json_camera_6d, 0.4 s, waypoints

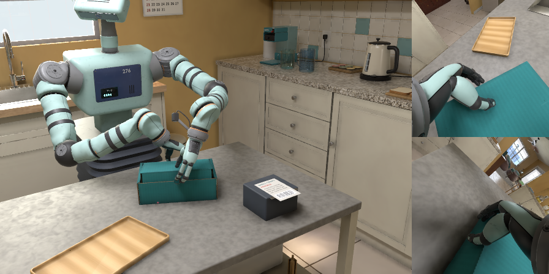R -95 104 1351, 3 94 35, 98 -9 17, 42, tips 13 15 104, 18 68 105, 4 71 105. L -83 107 1190, -45 72 54, -9 -63 77, 44, tips 15 -9 104, 18 -63 105, 4 -67 105. Base. Camera 605, -3 -94 -34
{"right": {"position": [-0.095, 0.104, 1.351], "rotation": [-0.189, -0.335, 0.923, 0.982, -0.090, 0.168], "gripper": 0.042, "thumb": [0.013, 0.015, 0.104], "index": [0.018, 0.068, 0.105], "middle": [0.004, 0.071, 0.105]}, "left": {"position": [-0.083, 0.107, 1.190], "rotation": [-0.888, -0.294, -0.353, -0.095, -0.634, 0.767], "gripper": 0.044, "thumb": [0.015, -0.009, 0.104], "index": [0.018, -0.063, 0.105], "middle": [0.004, -0.067, 0.105]}, "base": [0.000, 0.000, 0.000]}

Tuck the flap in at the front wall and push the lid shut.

{"right": {"position": [-0.095, 0.104, 1.351], "rotation": [-0.189, -0.336, 0.923, 0.982, -0.090, 0.168], "gripper": 0.060, "thumb": [0.012, 0.003, 0.104], "index": [0.018, 0.075, 0.105], "middle": [0.003, 0.075, 0.106]}, "left": {"position": [-0.083, 0.116, 1.185], "rotation": [-0.911, -0.347, -0.225, -0.088, -0.368, 0.926], "gripper": 0.062, "thumb": [0.013, 0.000, 0.104], "index": [0.018, -0.075, 0.105], "middle": [0.004, -0.076, 0.105]}, "base": [0.000, 0.000, 0.000]}
